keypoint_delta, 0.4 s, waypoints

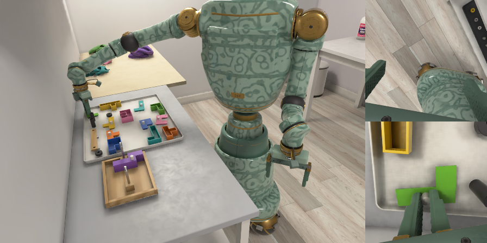R -522 585 1157, 0 100 -1, 60 -1 -80, 11. L 321 664 691, 0 100 0, -89 0 45, 110. Base. Camera 1373, -4 51 86, 100 7 0

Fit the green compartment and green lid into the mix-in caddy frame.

R505426502504500490492500509 L500500500 B500500500
